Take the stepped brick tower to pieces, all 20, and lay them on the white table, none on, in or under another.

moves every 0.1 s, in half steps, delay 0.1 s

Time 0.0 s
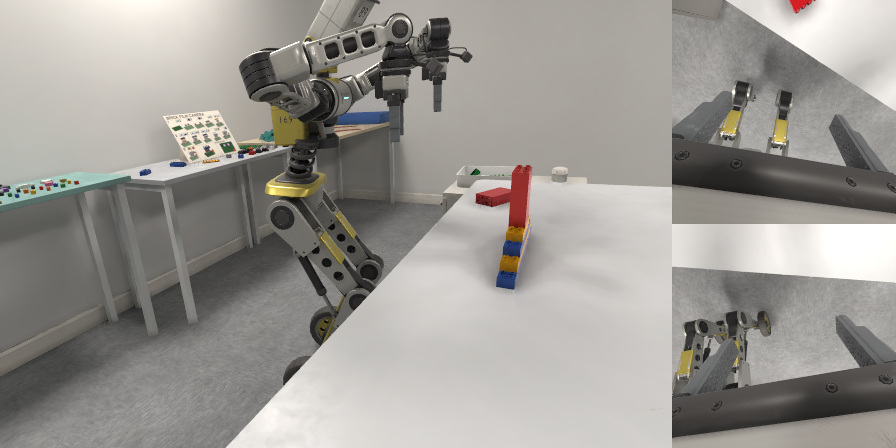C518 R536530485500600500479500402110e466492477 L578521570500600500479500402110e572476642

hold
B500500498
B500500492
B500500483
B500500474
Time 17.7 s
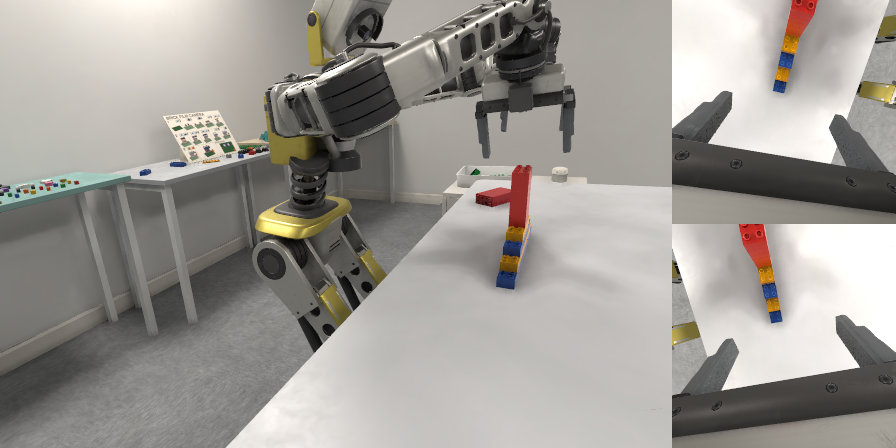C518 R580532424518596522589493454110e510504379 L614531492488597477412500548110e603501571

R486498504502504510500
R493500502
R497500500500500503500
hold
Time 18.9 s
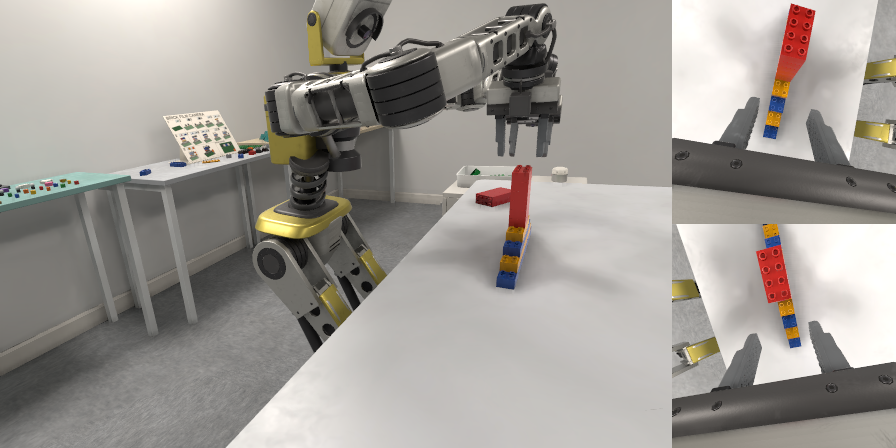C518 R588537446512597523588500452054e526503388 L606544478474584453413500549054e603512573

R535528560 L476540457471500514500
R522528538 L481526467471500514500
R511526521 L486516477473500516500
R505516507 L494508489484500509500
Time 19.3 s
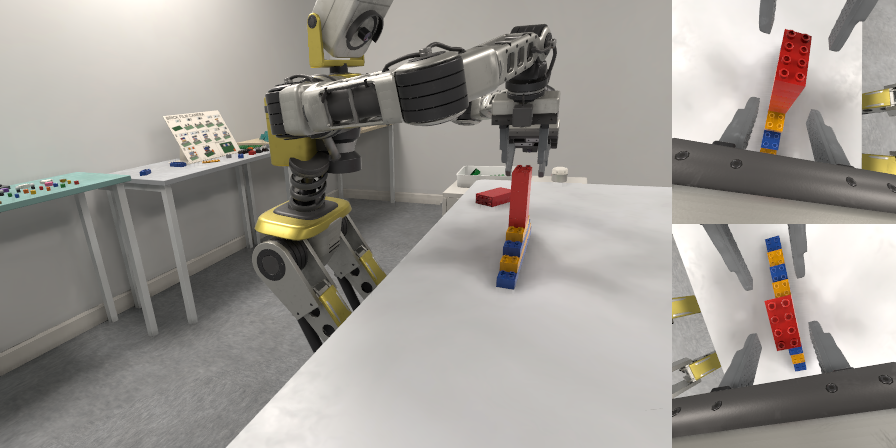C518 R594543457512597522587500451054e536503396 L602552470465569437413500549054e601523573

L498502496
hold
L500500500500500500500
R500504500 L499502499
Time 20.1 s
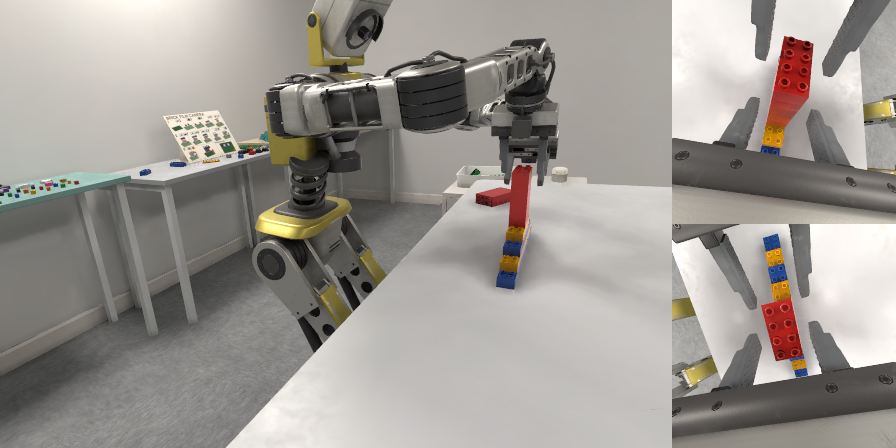C518 R595548457513597523587500451054e536506396 L599556465463565433413500549054e601527572

L489516482500502500500
R500500500 L495508490
hold
hold
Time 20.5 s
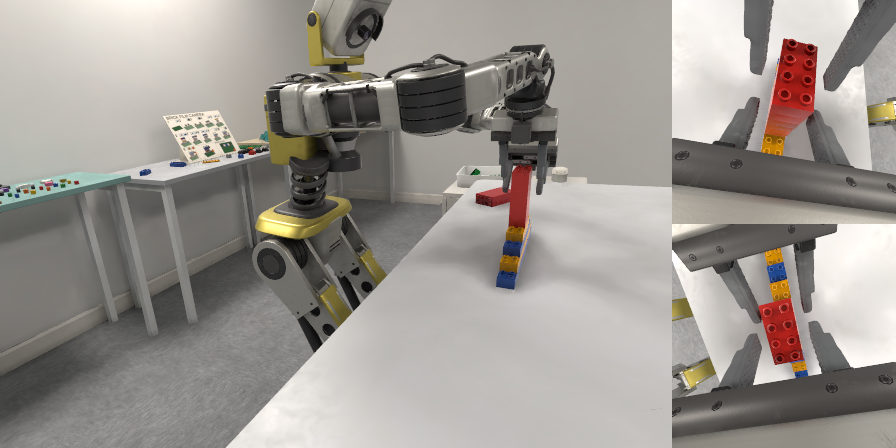C518 R595550457513597522587500451054e536507396 L597559462462565434413500550054e601528568

R500500500500500500460 L500500500500500500460
R500500500500500500460 L500500500500500500460
R500500500500500500460 L500500500500500500461
R500500500500500500490
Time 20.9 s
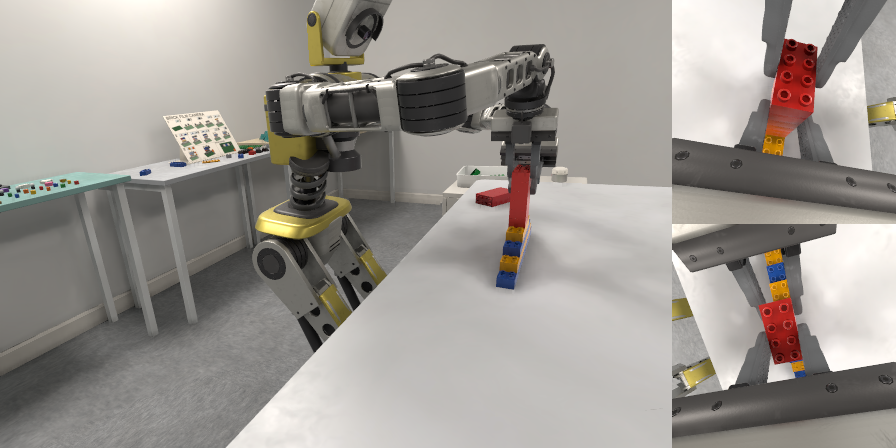C518 R595549457513597522587500451031e536507396 L597559462462565434413500550031e601528568

R500500500499500499490
R499498501492500488490
R499496501484500473500
R497496500480500466500
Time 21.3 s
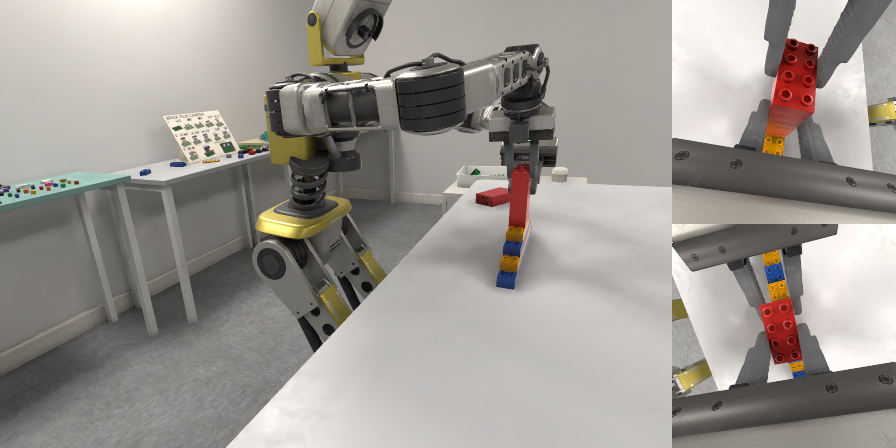C518 R595549457519596519587493450031e535506395 L597559462462565434413501550031e601528568

R497492500481500467500
R497480500484500475500
R499468501488500481500
R499476501494500489500
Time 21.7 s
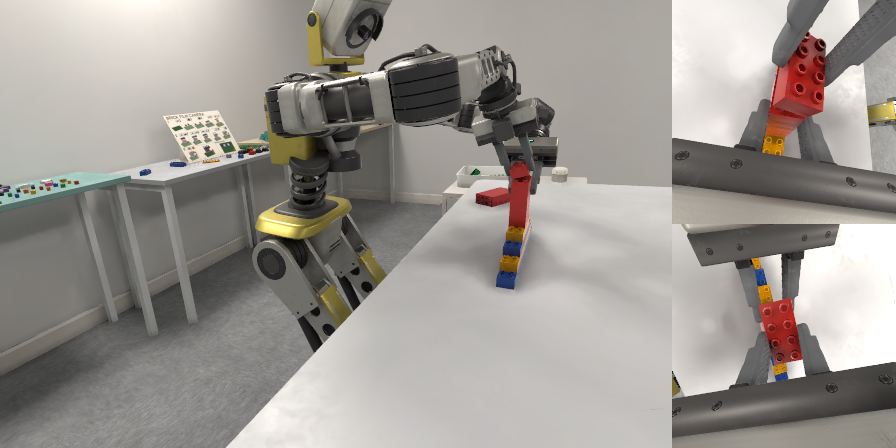C518 R594546457540591507582468453031e533503393 L597559462462565434413500550031e601528568

hold
hold
hold
R513498482503500508500
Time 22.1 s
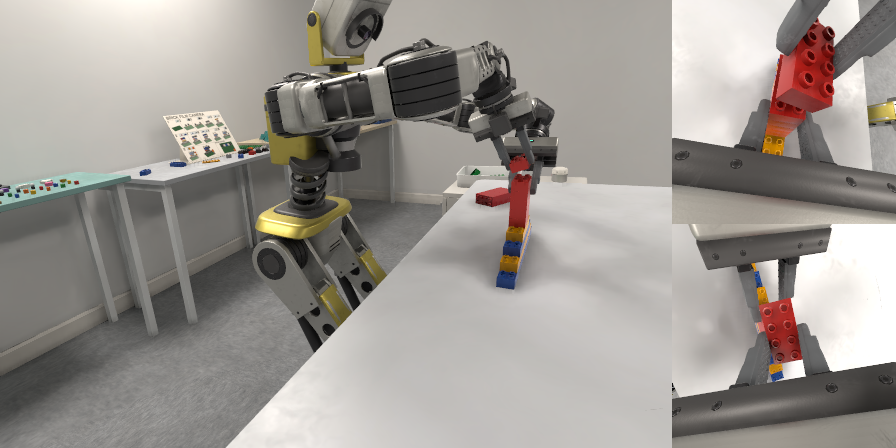C518 R594544458543590505581464454031e533501393 L597559462462565434413500550031e601528568

R529498459508500515500
R542500438511500518500
R544506429511500515500
R528528426509500516500
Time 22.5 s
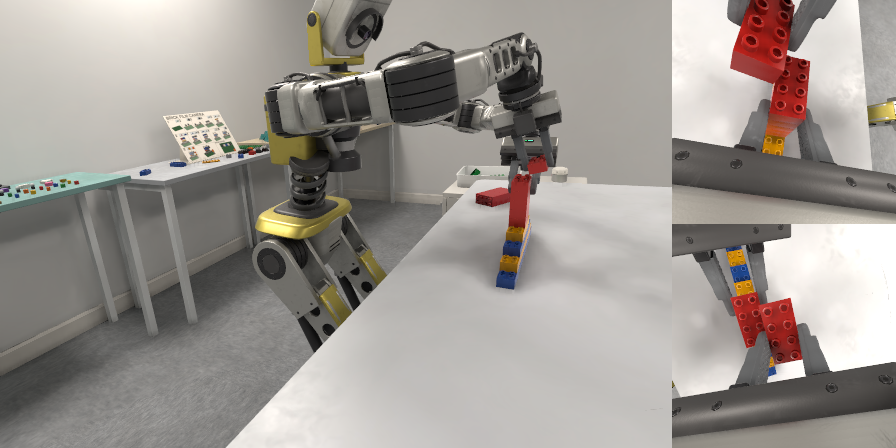C518 R601544448533594511584476452031e532503392 L597559462462565434413500550031e601528568

R509552430508498515500
R491568435508498515500
R481574440509500516500e472534480
R478576443509500516500e476530484
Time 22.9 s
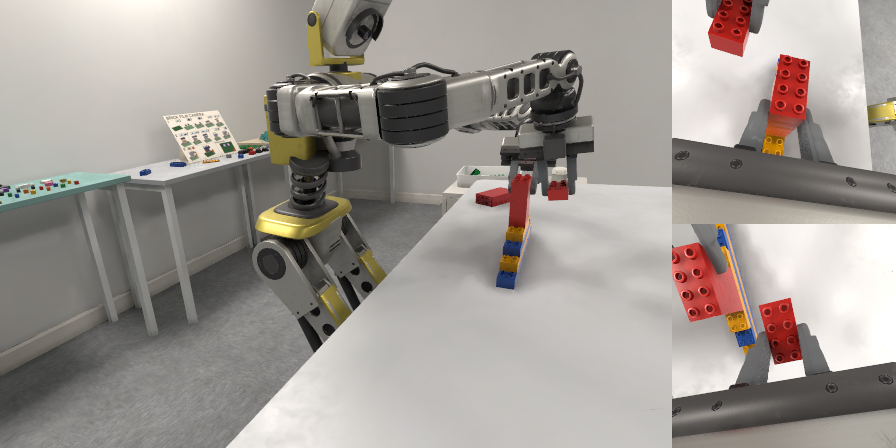C518 R602555434522596518587489452031e528509389 L597559462462565434413500550031e601528568

R477576445508500515500
R478578443505500510500
R482576442
R484580446
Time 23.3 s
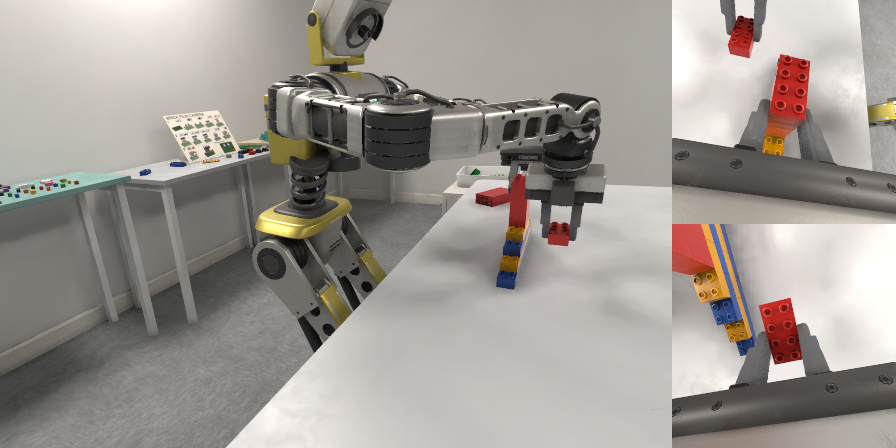C518 R597572421513597523587500451031e523516386 L597559462462565434413500550031e601528568

R486580453
R490574469
R495560488
R499542499e502512504
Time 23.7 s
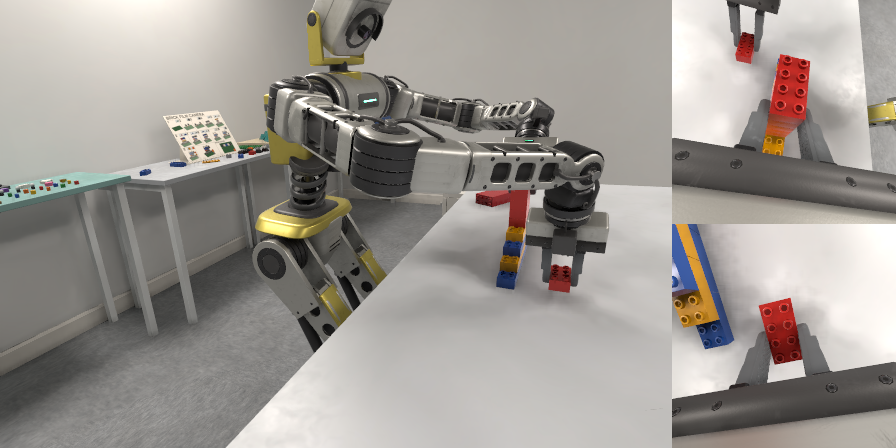C518 R595588413513597523587500451031e518524384 L597559462462565434413500550031e601528568

R500524500
R501510499
R500504500501500501517 L500500500500500500523
hold
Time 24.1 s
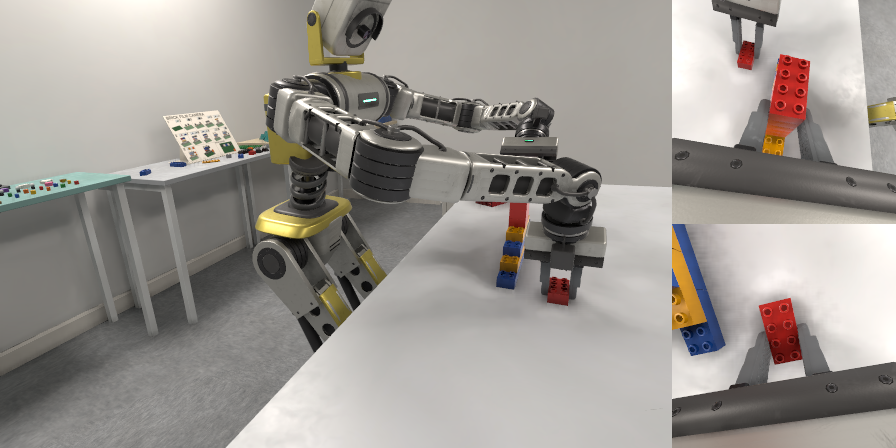C518 R595593413513597522587500451031e518526385 L597559462462565434413500550031e601528568

hold
hold
R500492500499500499506 L500502500
R500466500 L500518500
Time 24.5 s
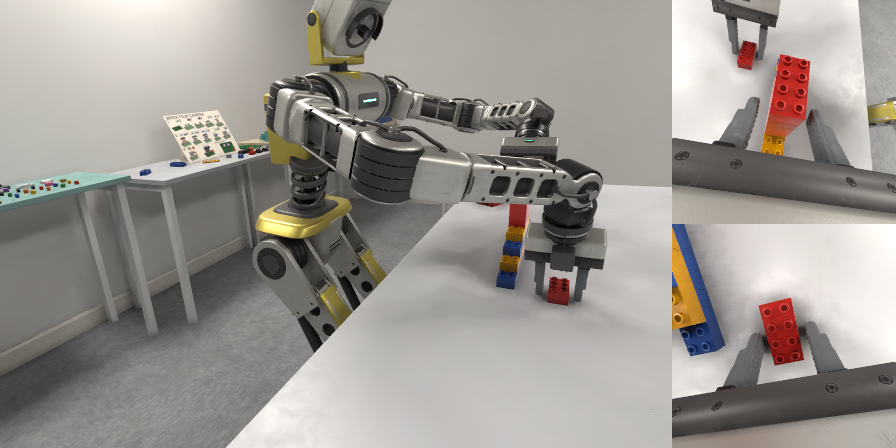C518 R595593413512597523587500451054e519526385 L597559462462565434413500550054e601528568

R501438501 L500532500
R502428513 L499526501
R504430525 L500510500500500500460
R508430542 L501502501500500500460
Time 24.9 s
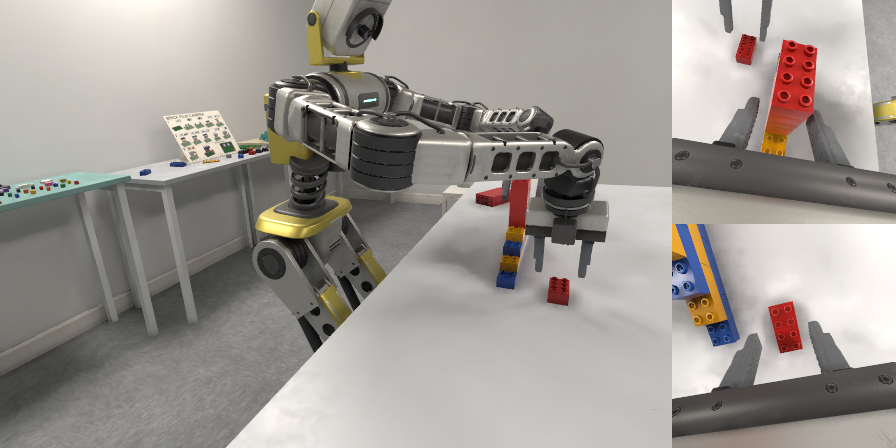C518 R595581414513597522587499451054e518522384 L597563462462564434413500550049e601530568

R510430557501500501500e525464508 L501500501500500500467
R512430564e529464512
R512432564 L500500500
R512432564500502500500
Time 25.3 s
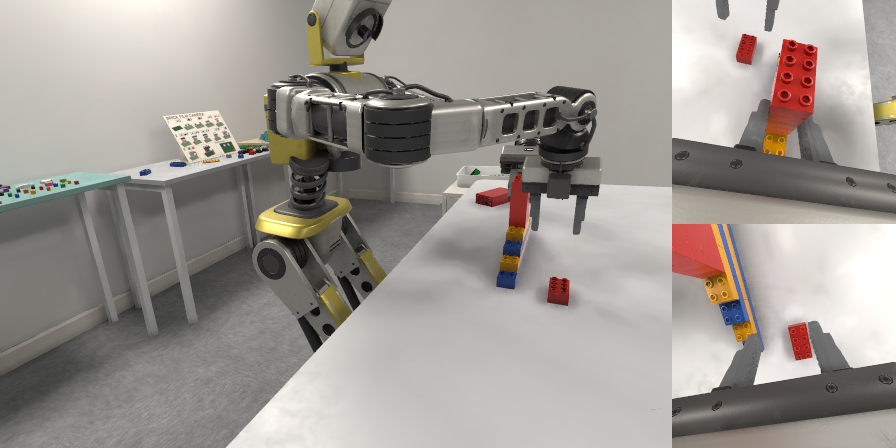C518 R597565426513597523587500451054e523515386 L597563462462564434413500550031e601530568

R512430564
R511432566
R507440568
R493460574
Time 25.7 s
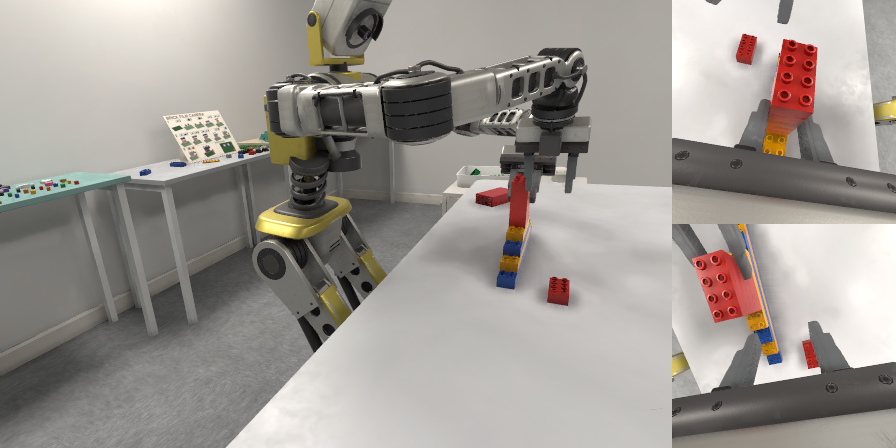C518 R599551441513597522587500450054e530509390 L597563462462565434413500550031e601531568

R482484578
R477500565e516494515
R480508547e509494511
R487508526
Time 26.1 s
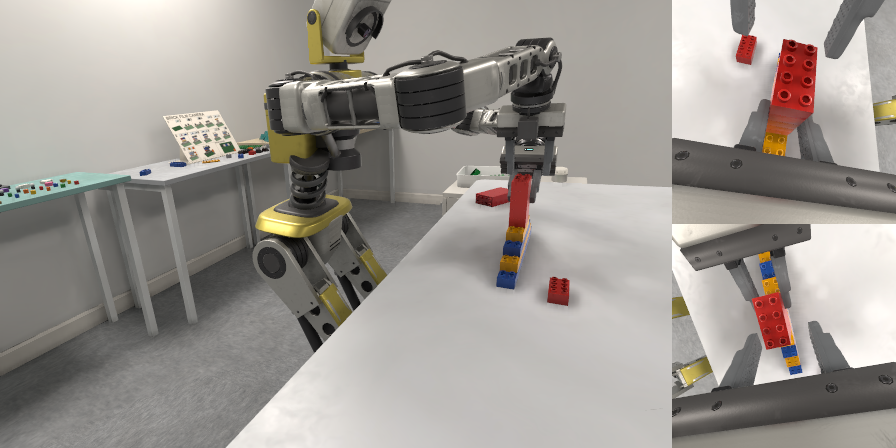C518 R596547455513597522587499450054e535506395 L597563462462565434413500550031e600530568

hold
hold
hold
R503518500
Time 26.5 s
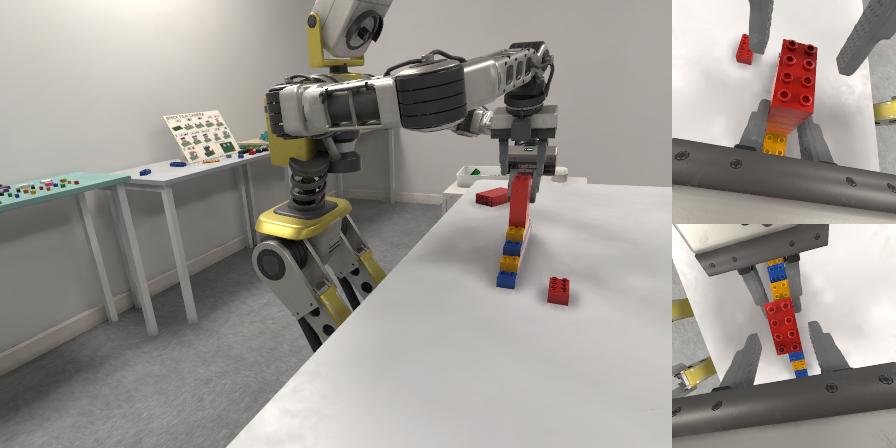C518 R595548457513597522587500450054e536505396 L597563462462564434413500550031e601531568

R504534501500498500500
R501532501
R500518500
R500508500
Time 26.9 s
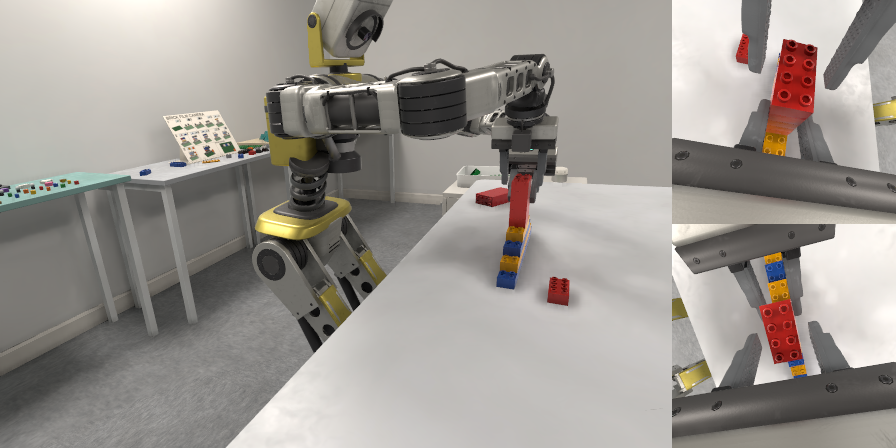C518 R595554457513597522587500451054e536508396 L597563462462564434413500550031e601531568

hold
hold
R500500500500500500460
R500500500500500500460
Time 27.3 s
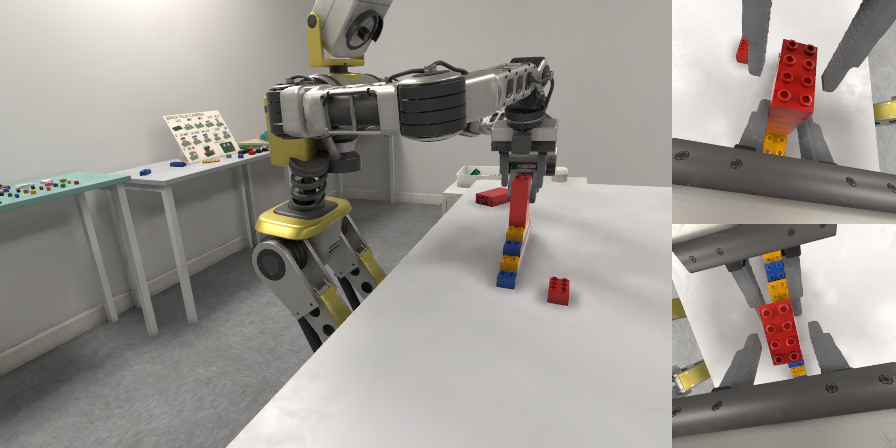C518 R595554457513597522587500451054e536509396 L597563462462564434413500550031e601531568

R500500500500500500460
R501500499500500500490
R501500499499500499490
R500498500492500488490
R500494500484500473500
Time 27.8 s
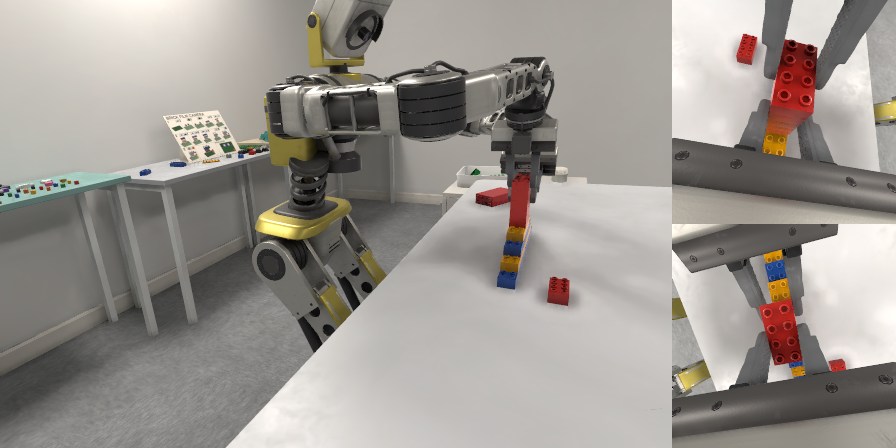C518 R595554457513597522587500451031e536509396 L598563462462564433413500549031e601531568

R499494501480500466500
R499492501481500467500
R497478500484500473500
R497466500489500479500
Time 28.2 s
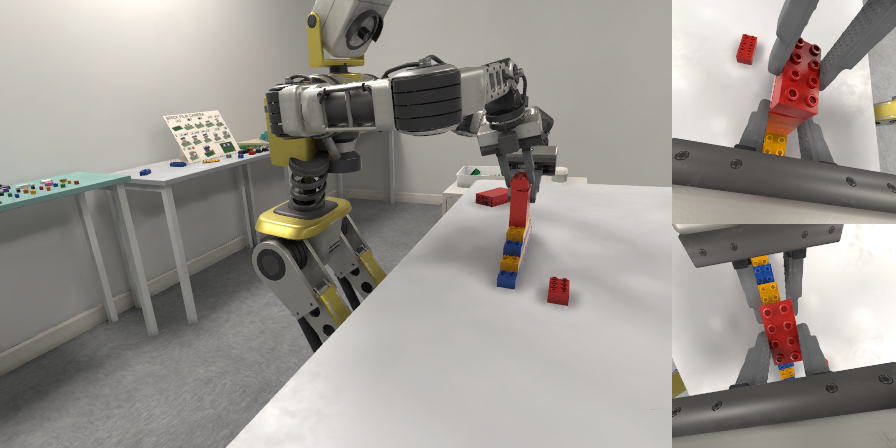C518 R595553458534593511584475453031e534506394 L598563462462564434413500550031e601531568

R499476501494500489500
hold
R500500500
hold
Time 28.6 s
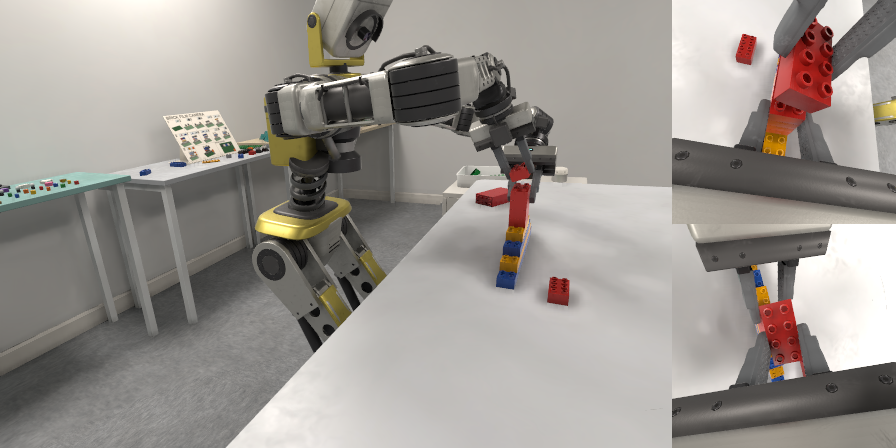C518 R594549458543590506581464454031e533503393 L597563462462564434413500550031e601531568

R496500499
R473498500503500508500
R448500499508500515500
R426510499509500516500e470500476
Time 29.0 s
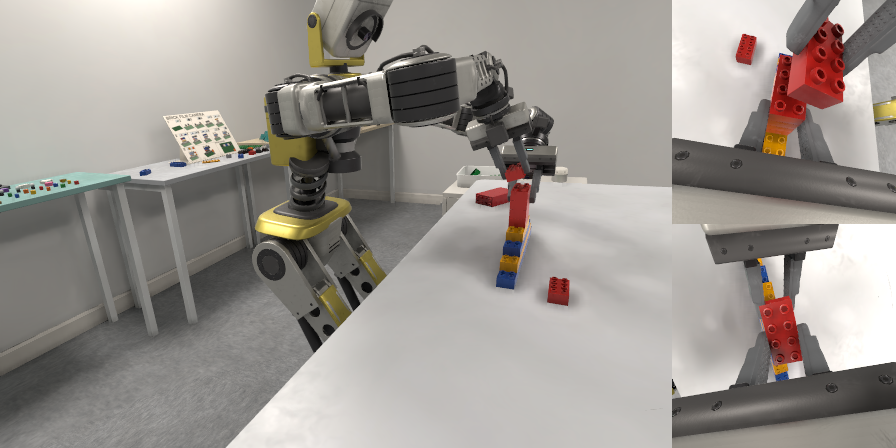C518 R591548458540592507583468454031e532503393 L597563462462564434413500550031e601531568

R415524502509500516500
R419546503511500518500
R431566503510500519500
R439576502510500519500
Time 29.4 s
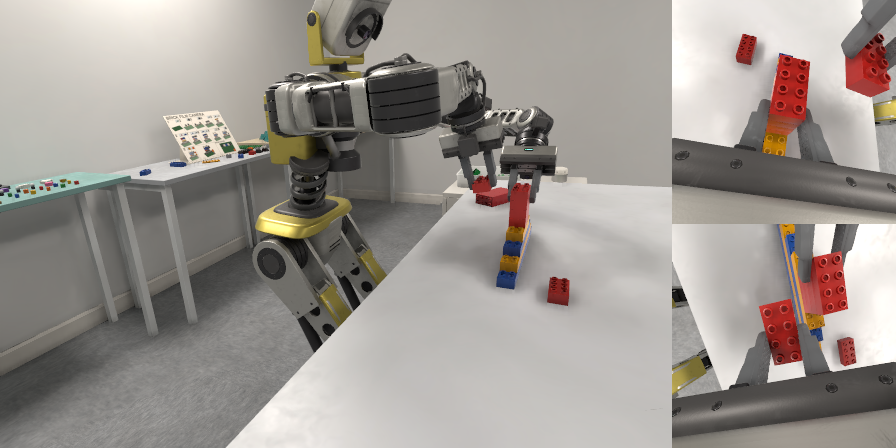C518 R574556458528595514586482452031e525506387 L597563462462564434413500550031e601530568

R441578503511500518500
R441578503509500516500
R441578503509498516500
R446580503
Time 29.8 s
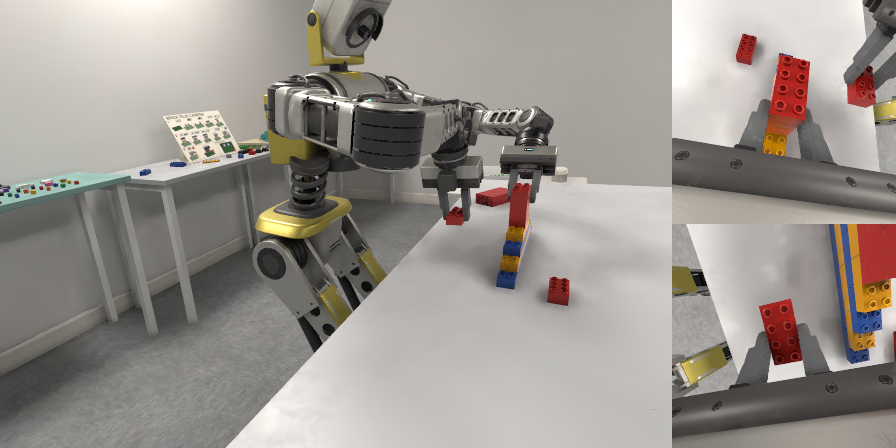C518 R561572458516597521587496451031e519516384 L597563462462564434413500550031e600530568

R456580501e474540496
R473570500e484530500
R487558499
R496540499
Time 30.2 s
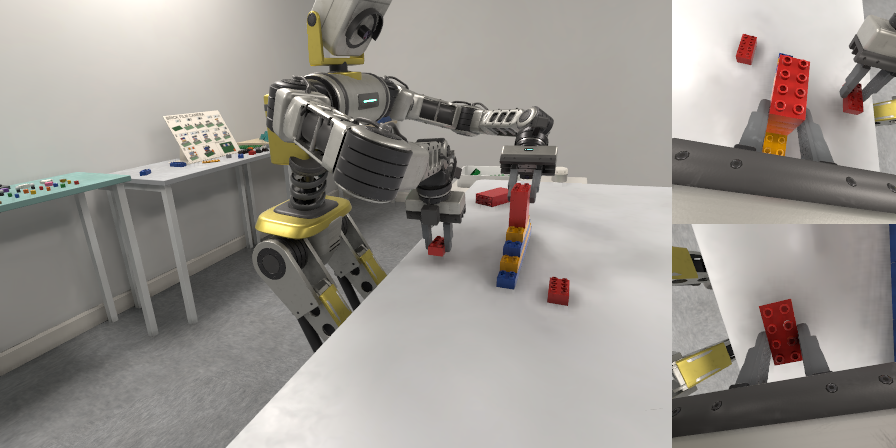C518 R553588459513597523588500452031e514524382 L597563462462564434413500550031e601530568

R500524500
R503510500
R500504500500500500517 L500500500500500500523
hold
